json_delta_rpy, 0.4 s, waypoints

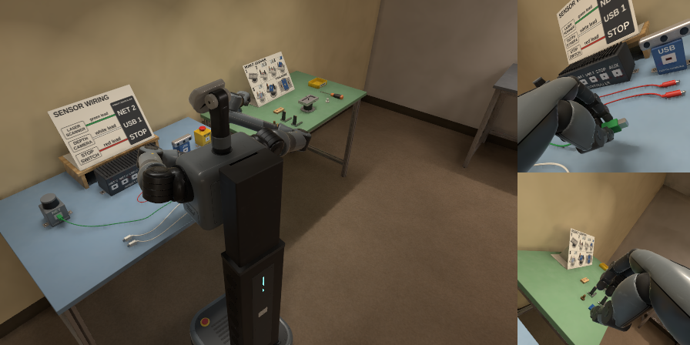R 540 -447 293, 33 -36 -87, 44 -76 48, 26, tips 17 25 123, 25 68 124, 6 68 125, -13 40 67. L 479 -132 78, 32 6 -95, -69 -67 -27, 6, tips 16 -35 123, 24 -58 125, 6 -57 124, -14 -42 56. Base. Camera -774 515 1091, 62 -51 -60, -63 -77 0

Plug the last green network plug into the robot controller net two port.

{"right": {"position": {"x": 0.2, "y": 0.6, "z": 0.1}, "thumb": {"thumb_x": 0.1, "thumb_y": 0.0, "thumb_z": 0.0}, "index": {"index_x": -0.2, "index_y": 0.1, "index_z": 0.0}, "middle": {"middle_x": 0.0, "middle_y": 0.1, "middle_z": 0.0}, "ring": {"ring_x": -0.2, "ring_y": 0.0, "ring_z": 0.1}}, "left": {"position": {"x": 8.8, "y": 46.2, "z": 3.8}, "rotation": {"roll": -13.1, "pitch": 7.1, "yaw": 6.9}, "grip": 0.00, "thumb": {"thumb_x": 5.0, "thumb_y": -28.7, "thumb_z": -12.3}, "index": {"index_x": -1.9, "index_y": 17.8, "index_z": -7.5}, "middle": {"middle_x": 0.0, "middle_y": 13.6, "middle_z": -6.9}, "ring": {"ring_x": 0.2, "ring_y": 0.2, "ring_z": 0.0}}}
